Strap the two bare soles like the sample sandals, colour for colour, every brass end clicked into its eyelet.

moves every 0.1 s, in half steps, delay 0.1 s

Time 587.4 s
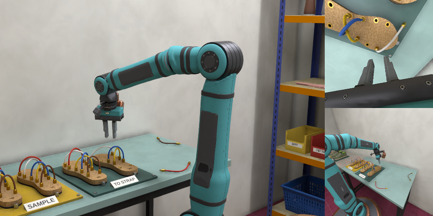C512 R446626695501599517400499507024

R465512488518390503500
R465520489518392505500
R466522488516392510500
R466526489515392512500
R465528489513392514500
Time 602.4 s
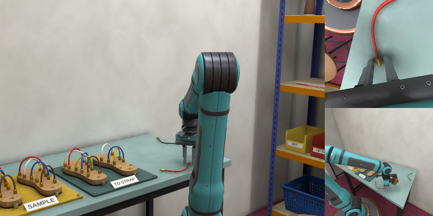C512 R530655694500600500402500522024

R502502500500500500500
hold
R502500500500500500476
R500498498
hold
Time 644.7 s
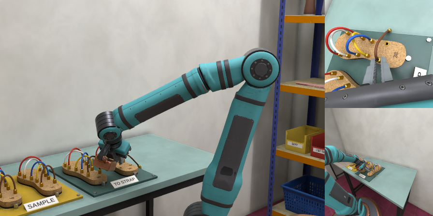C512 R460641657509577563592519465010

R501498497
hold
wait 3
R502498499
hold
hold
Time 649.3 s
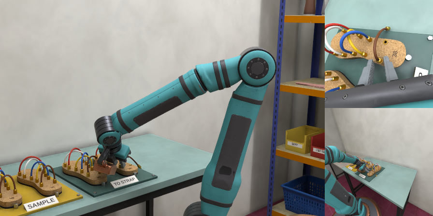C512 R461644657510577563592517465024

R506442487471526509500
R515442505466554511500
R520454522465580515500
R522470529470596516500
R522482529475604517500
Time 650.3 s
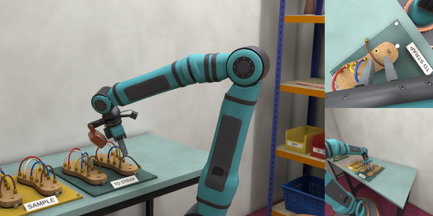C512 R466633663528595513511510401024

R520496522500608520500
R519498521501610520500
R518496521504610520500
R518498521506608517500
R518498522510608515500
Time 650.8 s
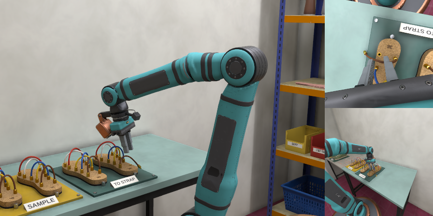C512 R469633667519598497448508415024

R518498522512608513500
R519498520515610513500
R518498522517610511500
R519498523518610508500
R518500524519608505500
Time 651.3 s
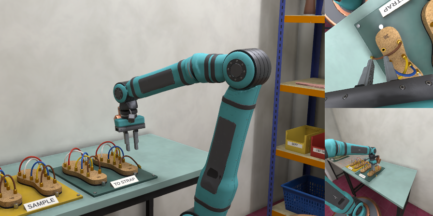C512 R473633671507600496405506471024

R519502525519608504500
R520506524520608502500
R519516521522608499500
R515528515522606496500
R510538509521594493500
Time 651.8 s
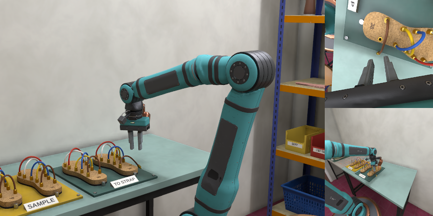C512 R476634675506600504409503541024

R506542506518580491500
R505538504514556492500
R504530502510534494500
hold
hold
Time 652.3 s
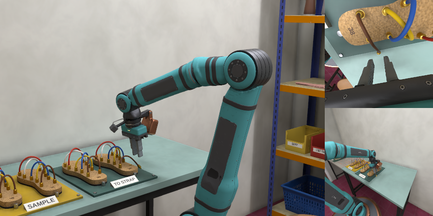C512 R477641677514598510435501576024

hold
hold
hold
R502508501497508503500
R503518503492518506500
R503534503486538514500
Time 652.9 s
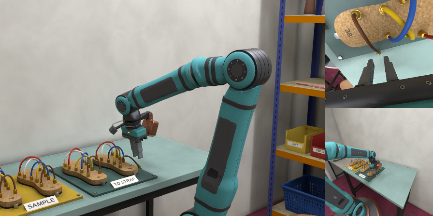C512 R477644677513599508440501580024

R504544501480552520500
R503546500482546519500
R503542499
R503530499
hold
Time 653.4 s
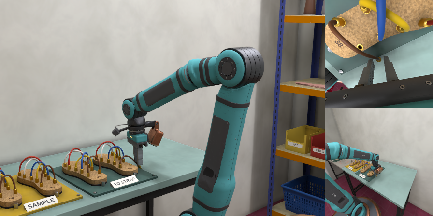C512 R478651677505600497458504591024

R501508498
R501502498500500500476
hold
hold
hold
hold
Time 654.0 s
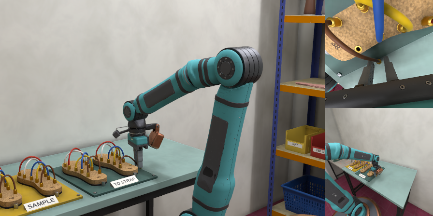C512 R478652677505600497459505591024

hold
hold
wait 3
R501494498501500503500
R501488498500500504500
R501470498496496514500
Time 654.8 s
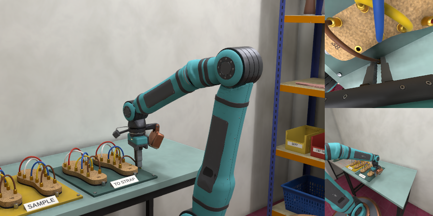C512 R478652677504600497459504591010

R498454495488490525500
R486440478477482545500
R473434458468474562500
R460434442461470572500
R455438436460470572500
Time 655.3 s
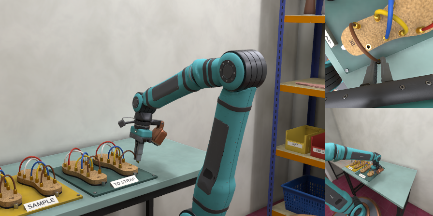C512 R475642672478596482447504585010

R464464452466476559500
R477492470475482541500
R491510486484490525500
R496514495
hold
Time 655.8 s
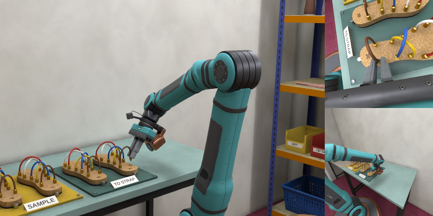C512 R470640666456582463437502578010

hold
hold
hold
R501504498498500499500
R501510498
R501514498
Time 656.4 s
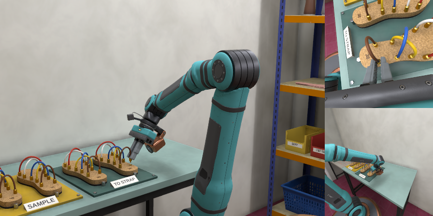C512 R470641666456582462437502578010

R501516498498500499500
R501516498
R500518497
R500518497
R500522497
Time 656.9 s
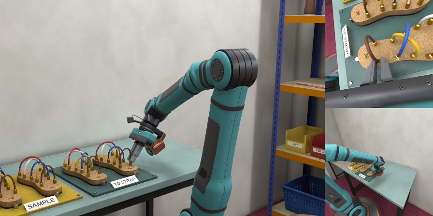C512 R470643666456581462437503578010

R500522497
R500524497
hold
R498524496
R498524496
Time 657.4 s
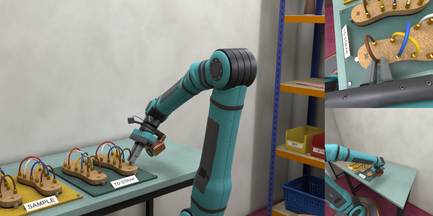C512 R470644666455580461437503578010

R498526496
R498526496
R498526496
R498528496
hold
hold
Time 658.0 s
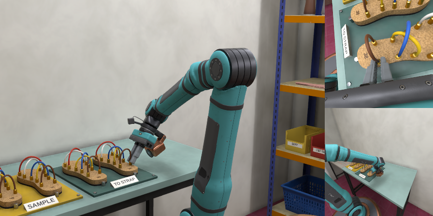C512 R470645666455580461437503578010

R498526496
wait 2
R500516497
R501508498
R501502498
R501496498
hold
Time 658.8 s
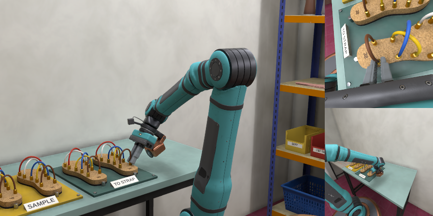C512 R470645666456581461437503578010

R501494498
hold
hold
R503494500500498500514
hold
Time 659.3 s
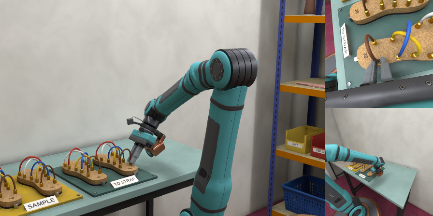C512 R470645666457582462437503578018

hold
hold
hold
R503494500
R506488502
R512470507
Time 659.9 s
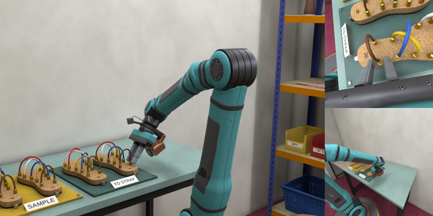C512 R470644666457582462436503577024

R514446511
R510406510
R498374506501500498500
R470370499509500489500
R444384493521500478500
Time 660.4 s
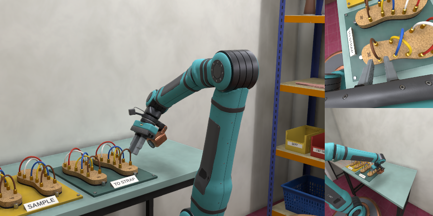C512 R471628668458583462437503577024

R426412489529500467500
R422434488534500461500
R426450489538500456500
R428458487541500453500
R428462488543498453500
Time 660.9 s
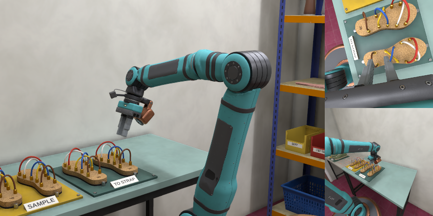C512 R459615667478595479437503578024

R425462488543498453500
R418460487542498454500
R415460487538500459500
R424468489528500472500
R444478490517500483500
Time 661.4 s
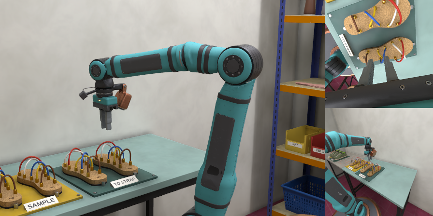C512 R444608665509599506437501578024

R468488495
hold
hold
hold
hold
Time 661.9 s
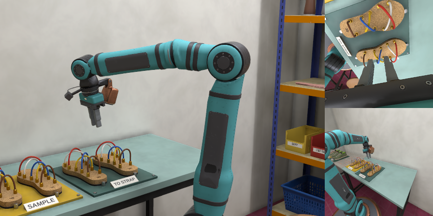C512 R438606664514598511437500578024

hold
R501498498
hold
hold
hold
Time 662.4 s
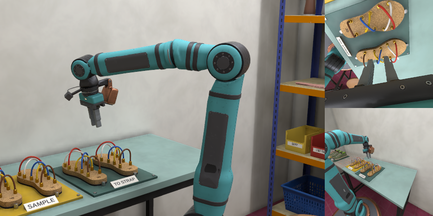C512 R438607664514598511437500578024

hold
hold
hold
hold
hold
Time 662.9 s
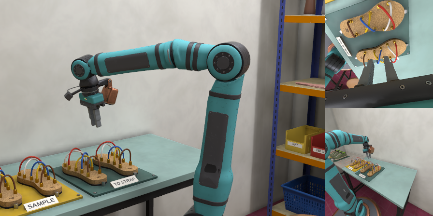C512 R438607664514598511437500578024

done
